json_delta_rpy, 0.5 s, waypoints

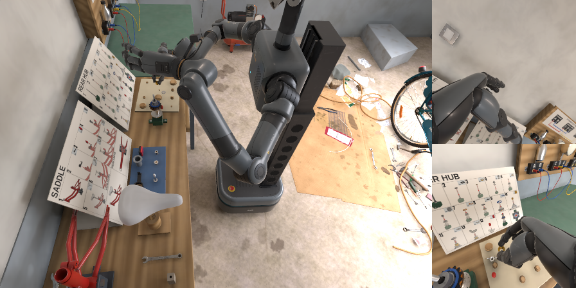R 577 -129 960, 29 48 -83, 71 -69 -14, 1, tips 16 35 124, 25 60 125, 6 45 65, -14 43 57. L 548 169 1322, 39 -91 -16, -92 -38 -8, 96, tips 17 13 122, 29 -106 123, 6 -107 125, -18 -107 121. Base. Camera 404 876 1754, -9 -60 -79, -100 6 7

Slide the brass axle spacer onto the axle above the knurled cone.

{"right": {"position": {"x": 5.5, "y": 99.5, "z": 49.8}, "rotation": {"roll": 0.3, "pitch": 0.1, "yaw": 3.2}, "grip": 0.00, "thumb": {"thumb_x": 1.6, "thumb_y": 6.8, "thumb_z": -2.5}, "index": {"index_x": -0.9, "index_y": -7.3, "index_z": -2.3}, "middle": {"middle_x": 0.0, "middle_y": 0.0, "middle_z": -0.1}, "ring": {"ring_x": 0.2, "ring_y": 0.1, "ring_z": 0.0}}, "left": {"position": {"x": -0.2, "y": 0.1, "z": 0.0}}}
